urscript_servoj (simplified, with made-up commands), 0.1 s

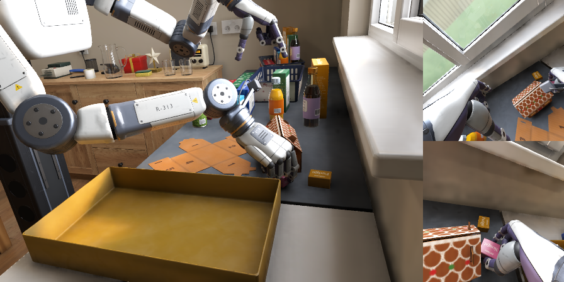R joints 31 11 -41 74 -2 -63 77, 657 -93 26, 16 27 -95, 86 -50 0, 19, tips 15 22 124, 15 68 126, 6 44 63, -10 41 57, -22 40 52. L joints 51 22 -43 103 26 -97 45, 602 106 263, 0 0 -100, -100 0 0, 72, tips 15 12 123, 15 -105 124, 6 -44 74, -10 -40 67, -21 -39 59. Torso joints 751. Base. Camera 677 -716 369, -25 89 -38, 97 23 -9
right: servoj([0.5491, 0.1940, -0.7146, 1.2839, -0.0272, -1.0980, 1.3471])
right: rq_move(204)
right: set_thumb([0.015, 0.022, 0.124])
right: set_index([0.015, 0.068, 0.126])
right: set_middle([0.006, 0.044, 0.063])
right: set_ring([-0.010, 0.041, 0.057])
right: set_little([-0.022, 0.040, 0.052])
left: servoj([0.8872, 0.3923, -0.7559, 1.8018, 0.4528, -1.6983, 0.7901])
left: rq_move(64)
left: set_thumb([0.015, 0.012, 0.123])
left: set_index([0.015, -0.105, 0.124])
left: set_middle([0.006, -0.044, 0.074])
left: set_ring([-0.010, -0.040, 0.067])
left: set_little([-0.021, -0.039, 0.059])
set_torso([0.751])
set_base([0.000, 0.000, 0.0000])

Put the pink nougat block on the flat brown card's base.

right: servoj([0.5662, 0.2078, -0.6937, 1.3803, 0.0008, -1.1979, 1.3147])
right: rq_move(243)
right: set_thumb([0.016, 0.029, 0.122])
right: set_index([0.016, 0.060, 0.123])
right: set_middle([0.006, 0.045, 0.063])
right: set_ring([-0.011, 0.042, 0.056])
right: set_little([-0.021, 0.040, 0.052])
left: servoj([0.8869, 0.3927, -0.7558, 1.8028, 0.4528, -1.6986, 0.7904])
left: rq_move(65)
left: set_index([0.015, -0.106, 0.124])
set_base([0.000, 0.000, -0.0003])
